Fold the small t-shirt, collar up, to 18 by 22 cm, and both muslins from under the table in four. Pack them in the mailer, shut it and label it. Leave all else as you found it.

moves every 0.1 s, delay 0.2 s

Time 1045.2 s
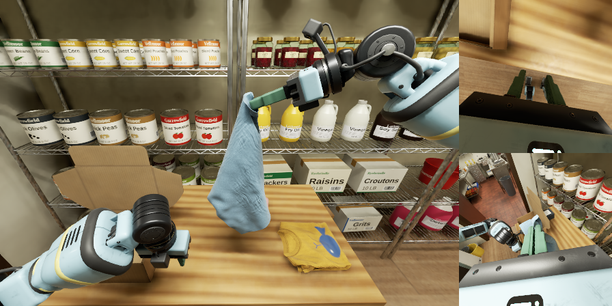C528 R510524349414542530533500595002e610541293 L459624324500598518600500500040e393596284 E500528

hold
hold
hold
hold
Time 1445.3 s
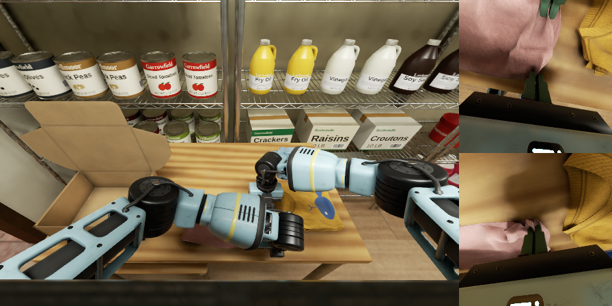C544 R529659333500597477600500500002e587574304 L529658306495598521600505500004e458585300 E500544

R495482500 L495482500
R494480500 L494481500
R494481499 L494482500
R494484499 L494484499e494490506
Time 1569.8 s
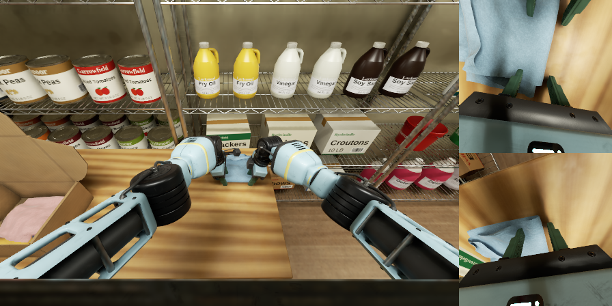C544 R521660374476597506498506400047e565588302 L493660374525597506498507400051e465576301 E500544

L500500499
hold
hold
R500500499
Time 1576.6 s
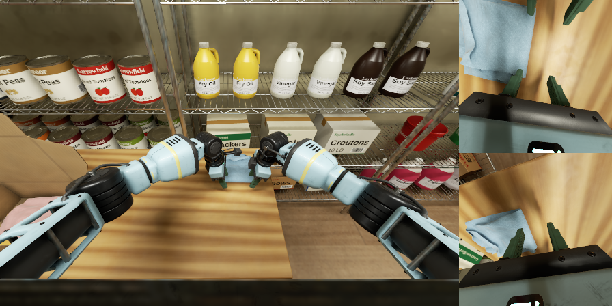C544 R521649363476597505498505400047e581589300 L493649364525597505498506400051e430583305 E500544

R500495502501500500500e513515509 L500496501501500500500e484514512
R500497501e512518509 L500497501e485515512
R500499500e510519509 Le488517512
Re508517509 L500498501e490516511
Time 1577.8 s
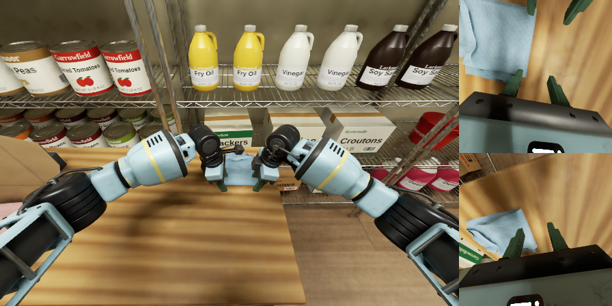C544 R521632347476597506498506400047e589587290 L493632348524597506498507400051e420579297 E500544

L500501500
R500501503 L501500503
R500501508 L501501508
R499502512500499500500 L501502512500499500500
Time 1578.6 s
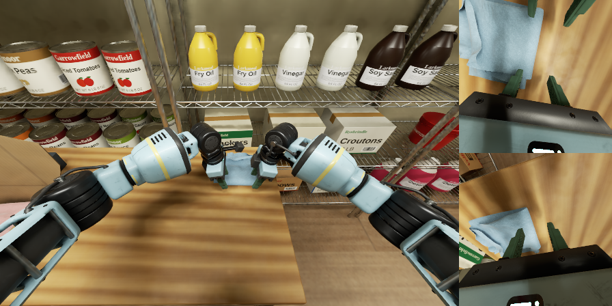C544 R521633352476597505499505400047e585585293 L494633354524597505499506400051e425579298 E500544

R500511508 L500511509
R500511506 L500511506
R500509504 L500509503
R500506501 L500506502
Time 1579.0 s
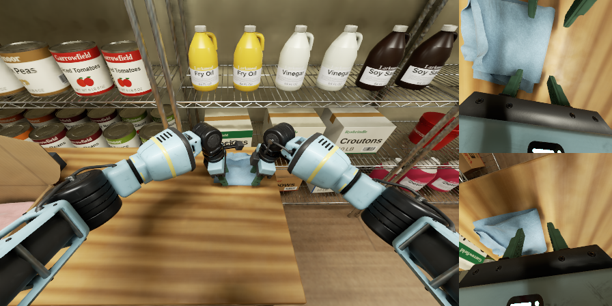C544 R521637357475597506500506400047e582586293 L494637358524597505499506400051e429579298 E500544

R500503500
L500500500
hold
hold
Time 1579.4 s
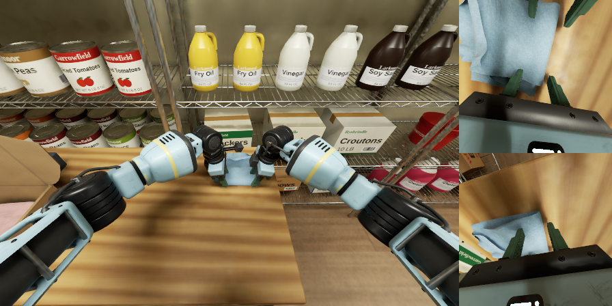C544 R521639357476597506500506400047e581586293 L494639358524597505499506400051e430580298 E500544

R500503500 L500503500
R500507500 L500506500
R500510500 L500507500
R500509500 L500507500
R500505500
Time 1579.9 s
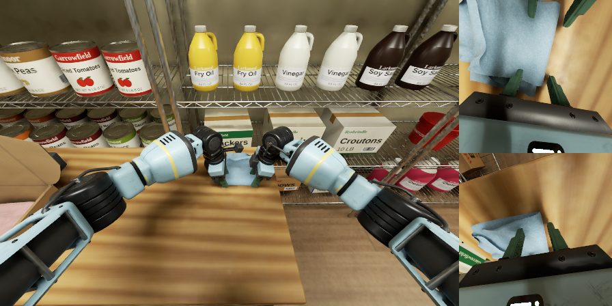C544 R521641357476597506500506400047e581587293 L494641358524597505499506400051e430580298 E500544

hold
R500500500
hold
hold
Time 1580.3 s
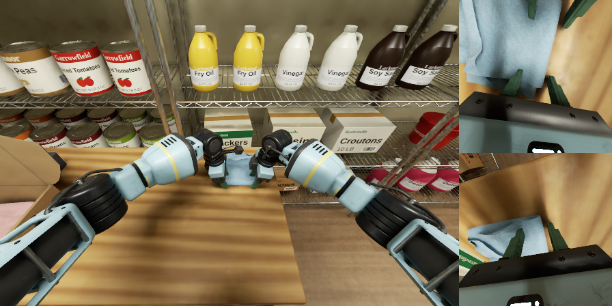C544 R521643357476597506500506400047e581587293 L494642358524597505499506400051e431581298 E500544

R500501500 L500502500
R500503500 L500504500
R500504500 L500505500
R500504500 L500505500
R500505500
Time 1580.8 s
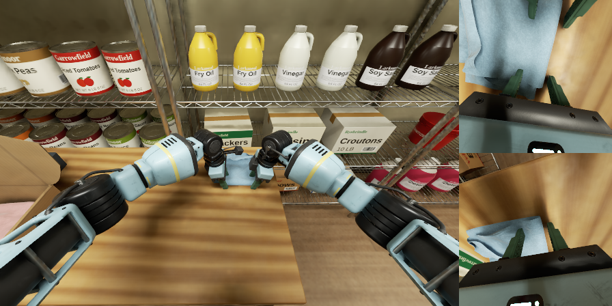C544 R521644357476597506500506400047e580588293 L494643359524597505499506400051e431581298 E500544

L500506500
hold
L500505500
R500504500
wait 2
R500504500500500500500 L500504500500499500500
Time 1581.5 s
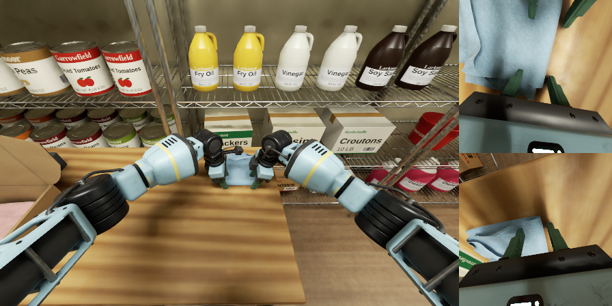C544 R521644357476597505500505400047e580588293 L494643359524597505499505400050e431581298 E500544

R500504500499500500500 L500504500499499500500
R500504500498500500500
R500503500498500500500 L500504500498500500500
R500503500498500500500
L500505500
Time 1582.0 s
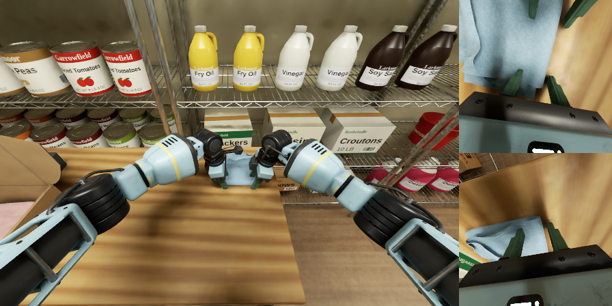C544 R521644358475597503500503400047e579587293 L494643359525597504500504400050e432581298 E500544

R500504500
hold
hold
R500504501500500500493 L500505501499500500492
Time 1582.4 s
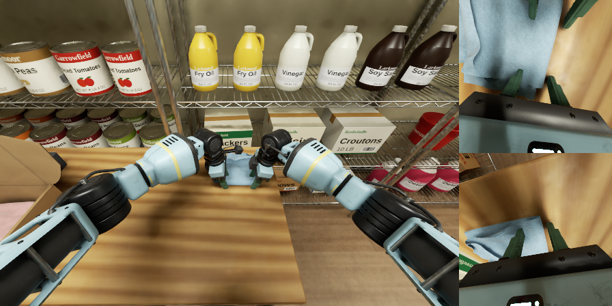C544 R521644358475597503500503400047e579587294 L494643359525597503500504400050e432581298 E500544

R500504502 L500505503500500500500
R501504504500500500485 L500505503500500500489
R501504505501500500500 L500505504500500500500
R501504505501500499477 L500505504500500500490
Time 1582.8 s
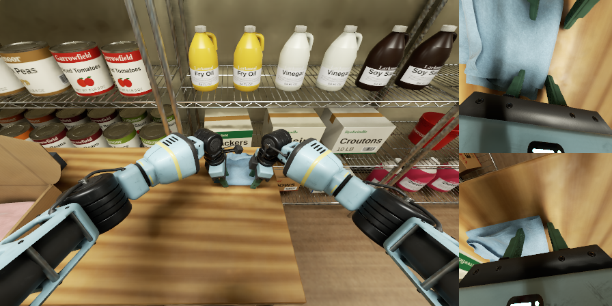C544 R521644358475597504500504400047e579587294 L494643360525597505500505400034e433581298 E500544

R500504505 L500505505
R500504504500500500490 L499505505500500501490
R500504504 L499505505
R501505503 L499505504
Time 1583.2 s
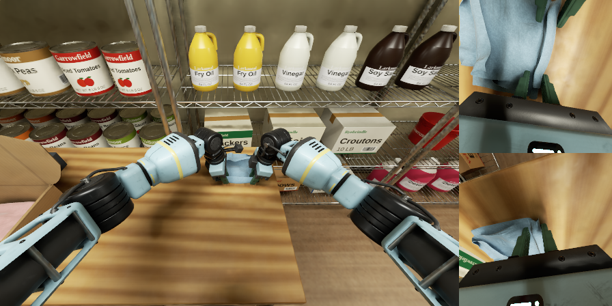C544 R521644361476597505500506400016e578586294 L494643362525597506500506400016e434580299 E500544

L499505503500500500500
hold
hold
R502505501500500499503
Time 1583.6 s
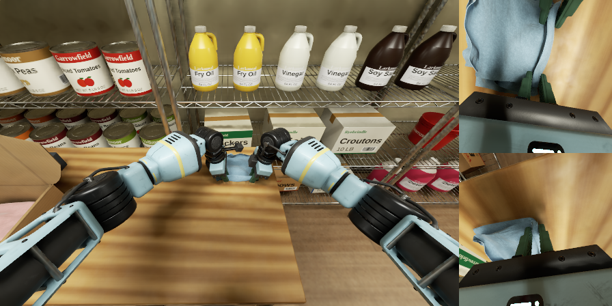C544 R521644361475597505500506400015e577586295 L494643363525597506499506400016e435580299 E500544

hold
hold
R501505501499501500497
R501505501499501500491 L498505501499499501493
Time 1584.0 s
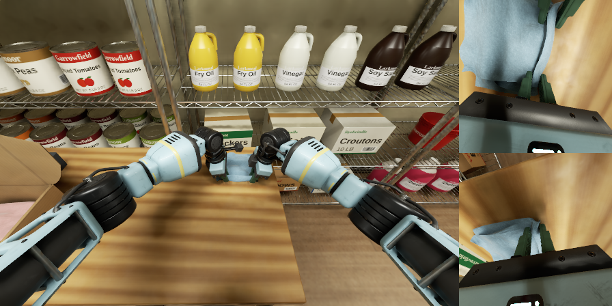C544 R521644361476597506500506400018e577586295 L494643363525597506499506400016e435580299 E500544

R501504502 L498505502
R502504503500500500494 L498505504500500500493
R502505503500500500494 L498505504500500500494
R502505503 L498505504499500501495
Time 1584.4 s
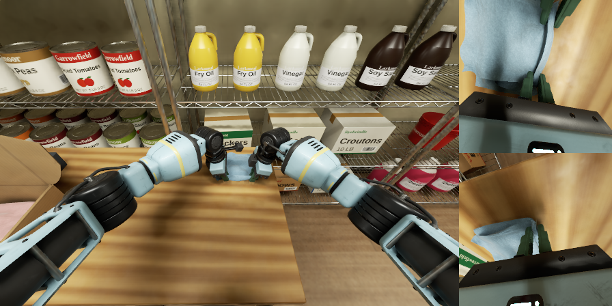C544 R521644362475597506500506400004e576586295 L494643364525597506500506400011e436580299 E500544

R502505502499500499500 L498505503499500501495
L498505501500500500495
hold
hold
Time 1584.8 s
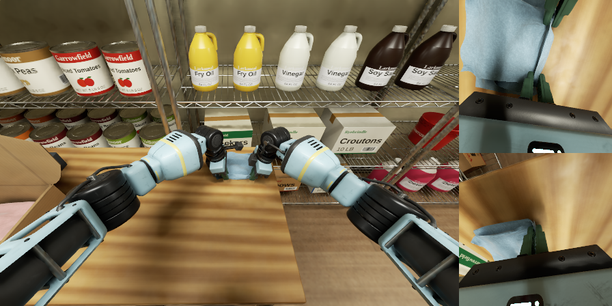C544 R520644363475597506500506400004e576586295 L494643364525597506499506400010e437579299 E500544

R502504501 L498504501
R502503501 L498503501
R501502501 L498502501
R501501501
L499501500
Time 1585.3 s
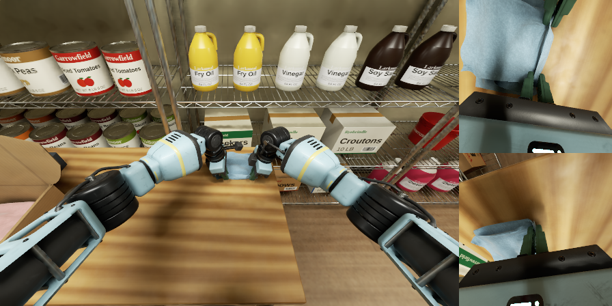C544 R521643363475597505500506400004e576585295 L494643364525597506499506400010e437579299 E500544

R502500500 L499500500
hold
hold
hold
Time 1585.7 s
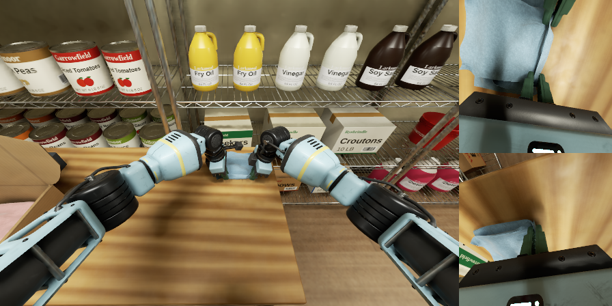C544 R521643362476597505500505400003e576585295 L494642364525597506499506400009e437579299 E500544

hold
R500497500500501500500 L499498500500500501500
R500493500 L499494500500501501500
R500487501501502499500 L500489501500502501500
R499484501501503499500 L500486501500503501500
R500482501501503500500 L500483501
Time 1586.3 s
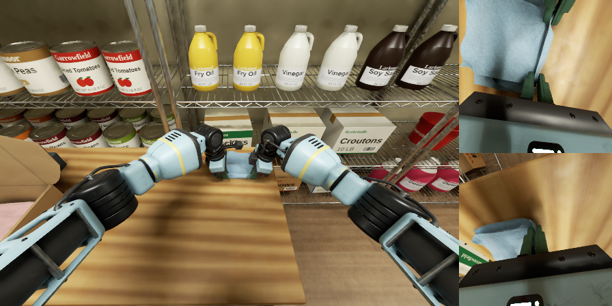C544 R521641363476597506498506400003e577584295 L494641364524597506499506400009e436578299 E500544

R500482501 L500483501501502500500
R500482502 L500484501
R499482502 L500483502
R500483503501500500500 L500482502501499500500
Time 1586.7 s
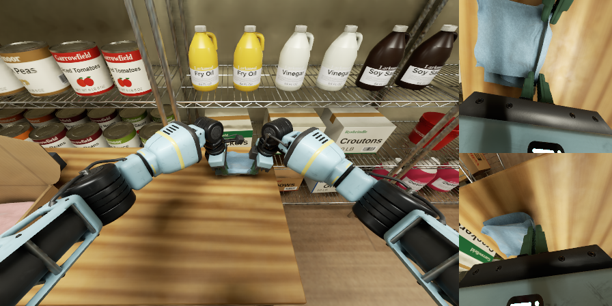C544 R521633363476597508495507400003e578582296 L494634365524597506495507400009e435575300 E500544

R500483503 L500483502
R500486503501499500500 L500487502500499500500
R500490502 L500490502
R500495501 L500495501
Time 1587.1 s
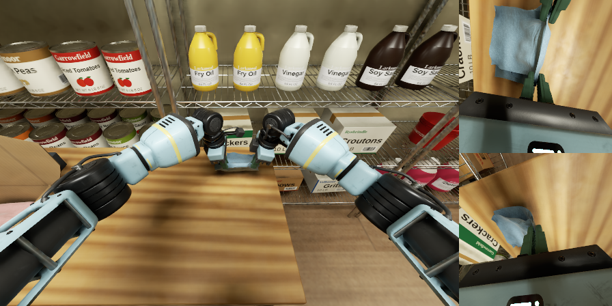C544 R521626364476597509495508400003e579579298 L494626366524597507496508400009e434572301 E500544

hold
L500500500
R500501500
hold
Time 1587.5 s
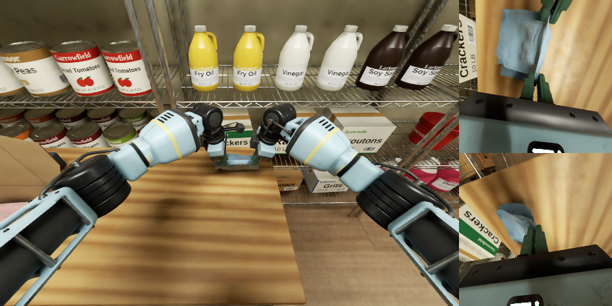C544 R521624365476597509496509400003e579578298 L494624366524597507496508400009e434571301 E500544

hold
R500501500
hold
R500501500
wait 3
R500494500 L500494500501500500500
R500487499 L500488499
R500480498 L499480498
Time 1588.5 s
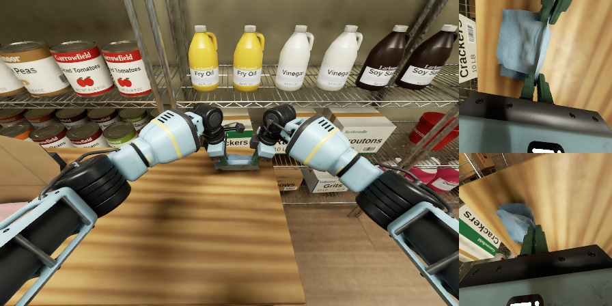C544 R520623365476597509496509400003e579578298 L494623366524597507496508400009e434571301 E500544

R500477495501500499500 L499476496
R499475494 L499475495501500500500
R499476493501500500500 L499477493e488490502
R498478492501499500500 L498478491501500500500
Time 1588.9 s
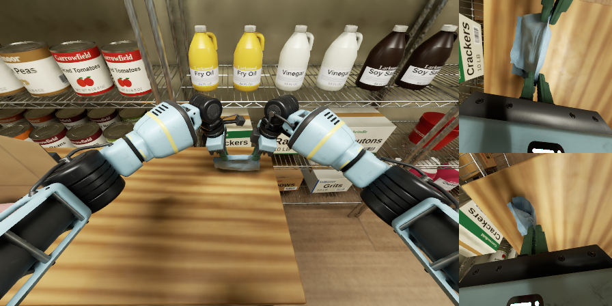C544 R520614363477597511496510401003e581574299 L494614364524597508497509400009e431568302 E500544

R498478489 L497478489501500500500
R497478486501499500500 L496478486501499500500
R496480484501499500500 L497480483501499500500
R496481481501498500500 L496481481
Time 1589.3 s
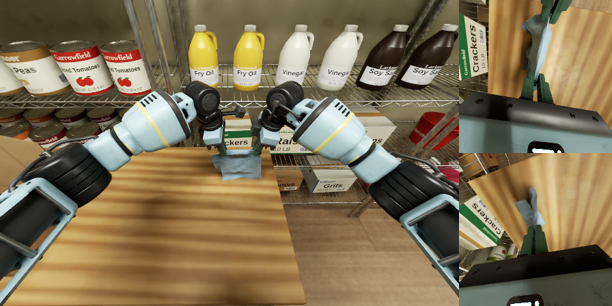C544 R519604359477597512497512401003e584572299 L493604359524597510497511401009e425565302 E500544

R496482480501498500500 L496482480501500500500
R496485480501499500500 L496484479
R496486480501499500500 L496486479501499500500
R497487480501499500500 L496488479
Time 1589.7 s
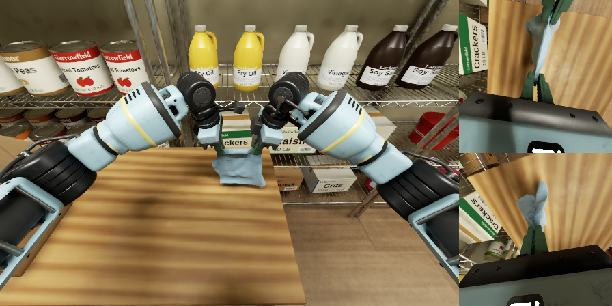C544 R518596350477596514499514401003e587571298 L491596351523596512498513401009e418564301 E500544

R497488479501499500500 L496488479
R497489478501498500500 L496489478500501500500
R496489478 L496489478
R496490477501499499500 L496490477501500500500
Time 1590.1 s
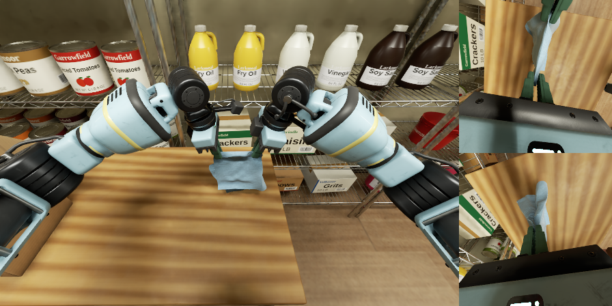C544 R516591341476596515501516401003e589571297 L490591342524596514498514401009e413563300 E500544

R496490477501499499500 L496490476e488496497
R497491476e506494500 L496491475
R496492475501499500500e509489500 L496492475500500500500
R496493474501498500500e507491499 L497494475
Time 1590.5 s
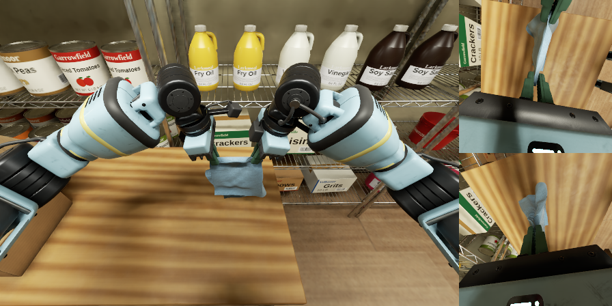C544 R515587331477596516502517402003e591569297 L488586331524596515498516401009e408562299 E500544

R496494474 L496494475501500500500
R497496479500499500500 L496496479
R498498484e503495501 L497498484
R499499492e504493501 L499499492
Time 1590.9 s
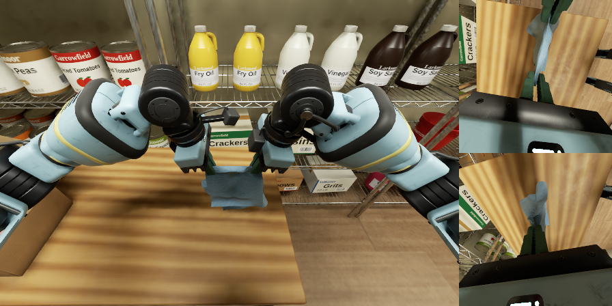C544 R513585321477596517504519402003e593568297 L486584321524596516499517401009e405562298 E500544

Re501497500
hold
R500500500
hold
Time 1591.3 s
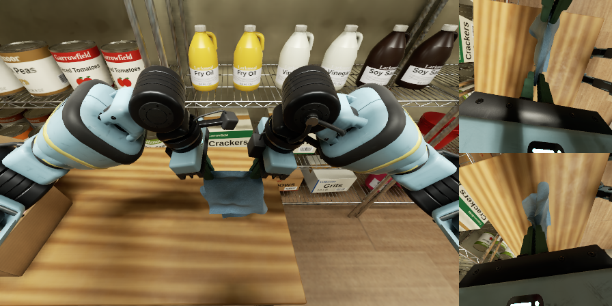C544 R513584319476596517504519402003e593566297 L486584319523596516498517401009e404562297 E500544

R500496499501500500500 L500496500
R500487499e498490497 L500486500501500500500e503492497
R500476500502500500500e497480493 L500476500502500500500e504484492
R500469500e497473490 L500470499502500500500e504476489
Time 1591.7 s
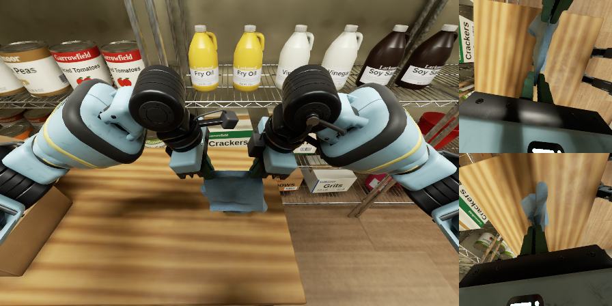C544 R513583319477596518504519402003e593566298 L486583320523596516498517401009e405562298 E500544

R500473499e497475489 L500474499e504477488
R500477500e497476487 L500477500e504479487
R500486501e499479484 L500486500e503483484
R500498501498500500500e499487484 L500498501498500500500e503492484
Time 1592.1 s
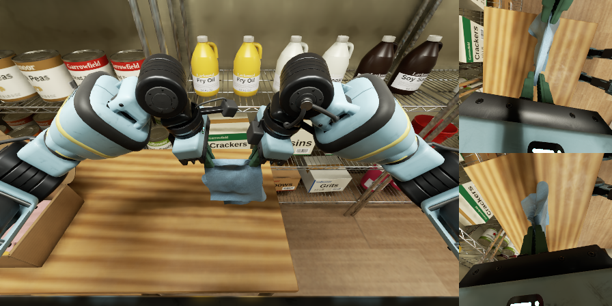C544 R513582329476595519504521402003e592565302 L486582329524595518498519402009e407563303 E500544

R500505501e499498491 L500505501e503501491
R500507500
hold
hold
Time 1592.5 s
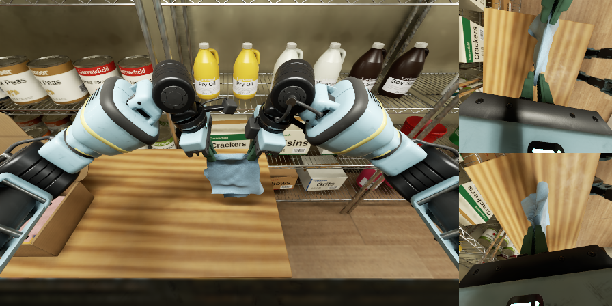C544 R513588335477596517504518402003e591568305 L486588336524596515498516401009e407568305 E500544

hold
hold
hold
hold
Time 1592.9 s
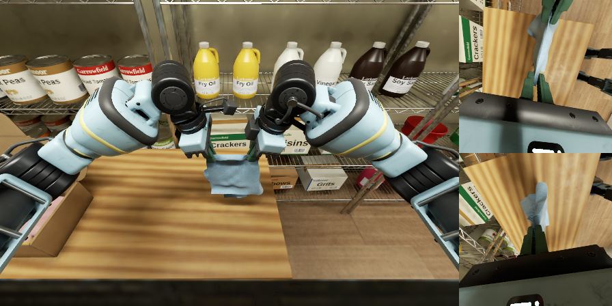C544 R513587335477596518504519402003e591568305 L486587336524596516498517401009e407567305 E500544

hold
hold
hold
hold
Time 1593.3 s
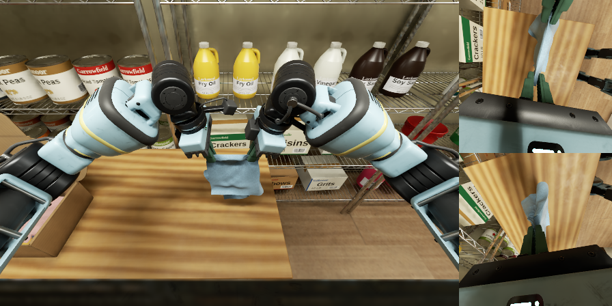C544 R513587335477596518504519402003e591568305 L486587336524596516498517401009e407567305 E500544

hold
hold
hold
hold
